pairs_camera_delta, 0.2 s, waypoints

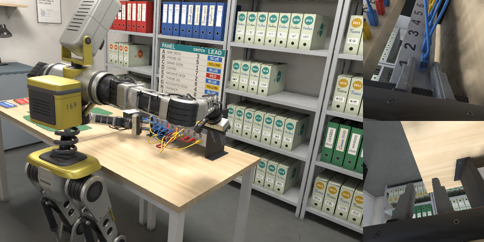R 161 82 1323, 26 73 63, -76 -24 60, 29. L -159 30 1769, 98 11 -13, -7 95 30, 26. Base. Camera 647, 7 -95 -30

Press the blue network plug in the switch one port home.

R: position x=+0 y=+0 z=+0 | L: position x=-20 y=-2 z=+1 grip=+14 | base forward=+0 left=+0 turn_left=+0.0
